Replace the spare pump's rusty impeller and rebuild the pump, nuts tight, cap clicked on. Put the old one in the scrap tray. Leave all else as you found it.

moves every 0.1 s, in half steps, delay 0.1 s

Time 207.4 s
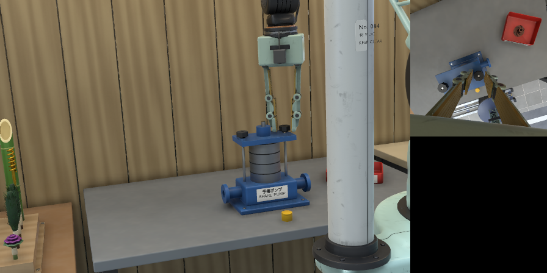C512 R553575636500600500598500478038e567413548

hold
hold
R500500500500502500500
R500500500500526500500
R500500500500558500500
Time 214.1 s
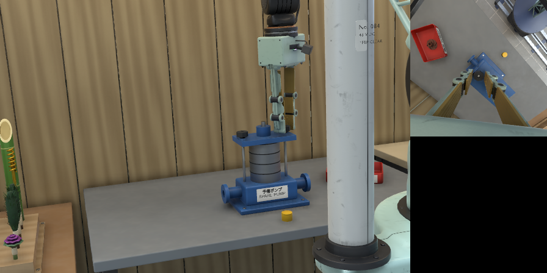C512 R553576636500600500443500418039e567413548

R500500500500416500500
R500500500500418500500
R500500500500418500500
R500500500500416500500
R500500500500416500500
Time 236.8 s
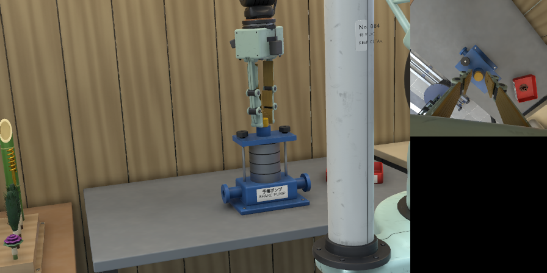C512 R537569632500600500564500577044e559410543

R500464500
R501432493500500500540
R504408485500500500540
R508404465500500500540
R513416443497500499540
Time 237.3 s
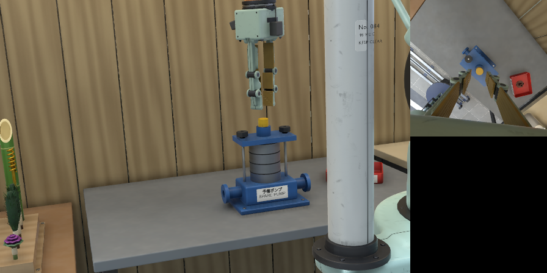C512 R538552629500600501564499577061e562400533

R515438436497500499529
R515460447
R509480467
R504494485
hold
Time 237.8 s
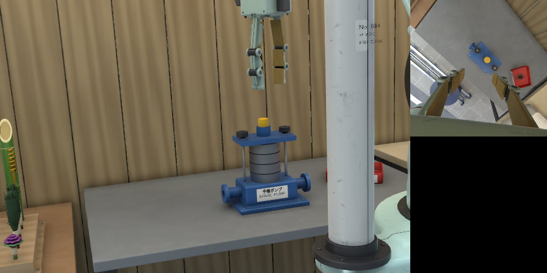C512 R541542618500600501564499577090e564391522

hold
hold
hold
hold
hold
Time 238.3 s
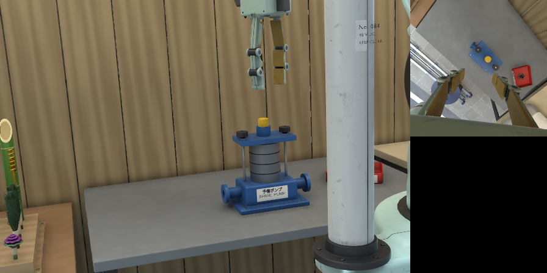C512 R541542617500600500564500577090e564391522

hold
hold
hold
hold
hold
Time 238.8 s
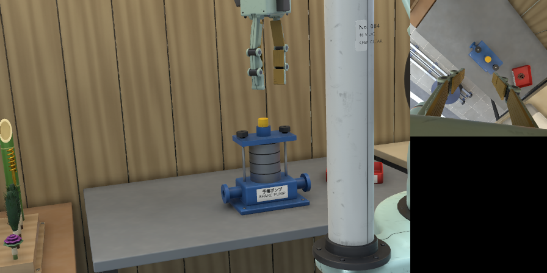C512 R541542617500600500564500577090e564392522

hold
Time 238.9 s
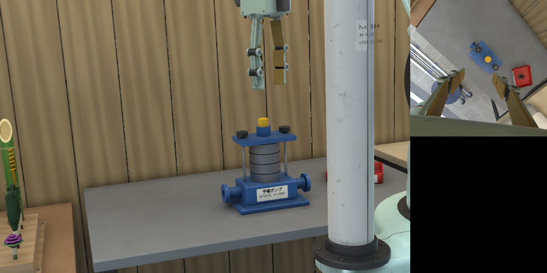C512 R541542617500600500564500577090e564392522

hold
hold
hold
hold
hold
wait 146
done
